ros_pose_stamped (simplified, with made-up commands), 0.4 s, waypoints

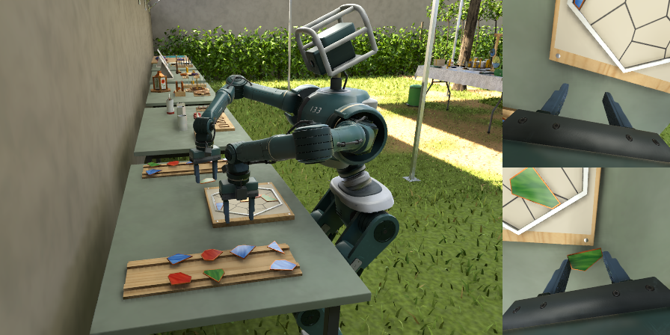R 465 -174 849, 0 -1 -100, 96 28 -1, 60. L 402 182 849, 0 -1 -100, -100 -4 0, 64. Base. Camera 591 1256 1400, -20 -92 -34, -98 21 -1
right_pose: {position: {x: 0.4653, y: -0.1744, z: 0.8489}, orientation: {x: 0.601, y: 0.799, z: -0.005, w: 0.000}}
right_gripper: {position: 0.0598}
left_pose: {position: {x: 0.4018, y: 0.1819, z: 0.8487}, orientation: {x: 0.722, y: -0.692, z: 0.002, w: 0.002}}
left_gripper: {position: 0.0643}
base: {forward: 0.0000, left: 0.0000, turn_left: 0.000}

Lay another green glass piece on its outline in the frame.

right_pose: {position: {x: 0.4062, y: -0.0763, z: 0.8494}, orientation: {x: 0.636, y: 0.772, z: -0.003, w: -0.003}}
right_gripper: {position: 0.0500}
left_pose: {position: {x: 0.4437, y: 0.2834, z: 0.8489}, orientation: {x: 0.896, y: -0.443, z: 0.002, w: 0.000}}
base: {forward: 0.0000, left: 0.0001, turn_left: 0.000}
